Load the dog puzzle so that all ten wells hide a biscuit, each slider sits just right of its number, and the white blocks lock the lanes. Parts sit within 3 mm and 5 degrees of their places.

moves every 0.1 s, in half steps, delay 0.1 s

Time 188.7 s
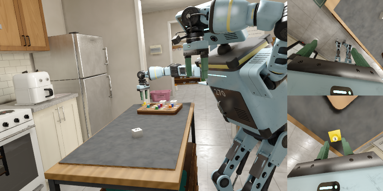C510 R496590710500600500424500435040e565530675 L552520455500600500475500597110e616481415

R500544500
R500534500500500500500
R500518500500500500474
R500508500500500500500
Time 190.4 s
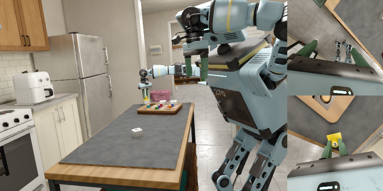C510 R500584702498600501410499456021e576529680 L552520455500600500475500597110e616481415

R534500429499560504500e548508514 Le501500499
R534502429497560503500
R531504435496560504500
R530508445497558503500
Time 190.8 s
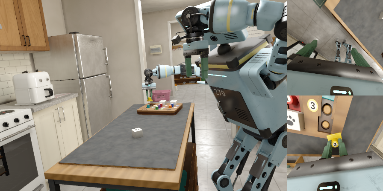C510 R508584685495600502400495504021e587530683 L552520455500600500475500597110e616480415

R521510459499550504500
R511512472499536504500
R506508486499520501500
hold
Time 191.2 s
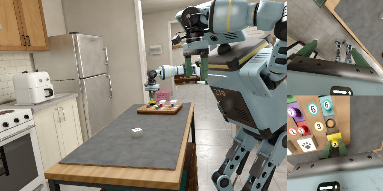C510 R513586676493600503408493539021e593530684 L552520455500600500475500597110e616480415

R500500500
hold
hold
R500506500
R499512499497500500500
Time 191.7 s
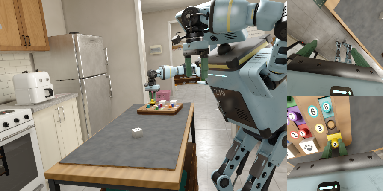C510 R513586675494600503409493541021e593530684 L552520455500600500475500597110e616480415

R499512499
R500510500500500500500
R503510500
R503508497
